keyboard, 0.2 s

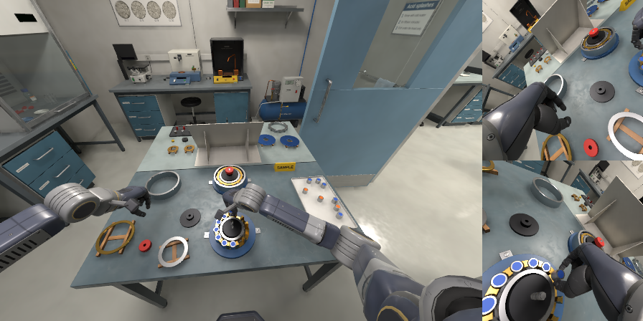R -42 607 376, 0 100 0, -57 0 82, 10, tips 15 29 124, 16 63 125, 7 45 63, -10 43 56, -22 42 51. L -341 509 318, 0 100 0, -9 0 -100, 6, tips 15 -32 125, 16 -62 125, 6 -44 74, -10 -40 66, -22 -39 60. Base. Camera 681, 0 66 76, 100 0 0

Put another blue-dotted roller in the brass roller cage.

R> f8 thumb -1 -9 2 index -1 8 2 L> x1
